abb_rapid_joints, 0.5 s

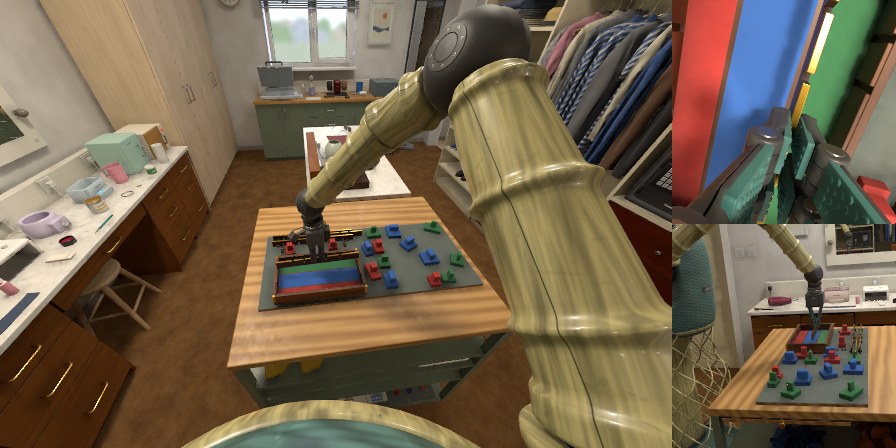R joints 126 -8 34 96 141 41 136, 699 123 101, 0 -4 -100, 98 22 -1, 4. Torso joints 721. Base. Camera 136 7 720, 77 7 -64, 9 -100 0
MoveAbsJ [126.0,-7.8,33.8,95.9,140.8,41.2,136.1], vmax, fine, tool0;
g_MoveTo 4.1;
Set_torso [720.6];
Set_base [0.0,0.0,0.0];

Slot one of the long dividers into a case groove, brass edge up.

MoveAbsJ [124.3,-7.0,34.8,95.7,138.0,41.2,138.1], vmax, fine, tool0;
g_MoveTo 0.4;
Set_torso [721.8];
